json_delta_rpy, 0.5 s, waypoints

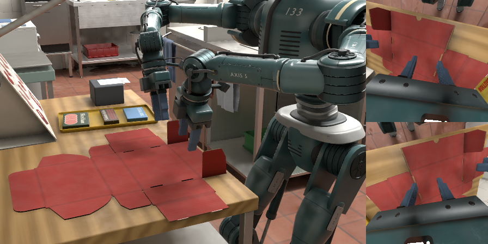R 428 -106 102, 2 34 -94, 7 94 34, 50. L 443 78 103, -2 -34 -94, 6 94 -34, 50. Base. Camera 930 996 523, -43 -84 -34, -89 46 0

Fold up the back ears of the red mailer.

{"right": {"position": {"x": 122.7, "y": -83.2, "z": -37.4}, "rotation": {"roll": -12.3, "pitch": 1.0, "yaw": 0.0}}, "left": {"position": {"x": 133.5, "y": 66.1, "z": -36.4}, "rotation": {"roll": 12.5, "pitch": -1.1, "yaw": -0.3}}, "base": {"forward": -0.2, "left": 0.0, "turn_left": 0.0}}
